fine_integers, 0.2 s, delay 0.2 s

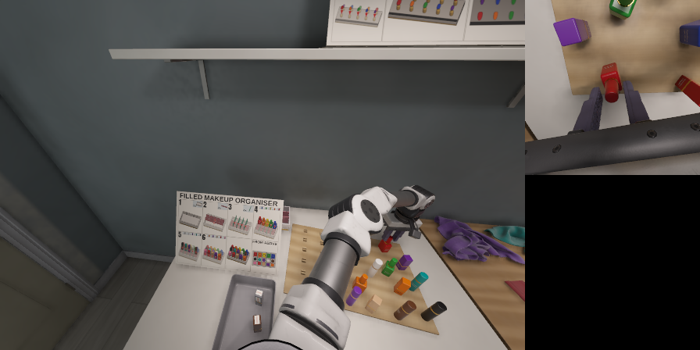R 752 -467 90, 1 1 -100, -6 100 1, 30. Base. Camera 258 9 712, 82 8 -57, 10 -99 0
75188,-46659,9008,-960,31345,133,2998,0,0,0

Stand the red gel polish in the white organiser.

75151,-46621,8123,-959,31334,108,0,-2,-14,0
